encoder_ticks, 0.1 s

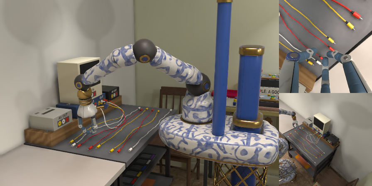R joints -59 55 -49 88 34 58 -94, 528 204 87, 2 -18 -98, -14 97 -18, 23, tips 0 -34 147, 11 6 147, -10 5 147. Torso joints 544. Base. Camera -211 1329 608, 38 -89 -25, -92 -39 -2
1377,2669,1494,3047,2429,2707,978,23,0,-34,147,11,6,147,-10,5,147,544,0,0,2048

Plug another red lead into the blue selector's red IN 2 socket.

1377,2691,1508,3035,2443,2693,979,22,0,-34,146,10,6,147,-10,5,147,545,0,0,2048
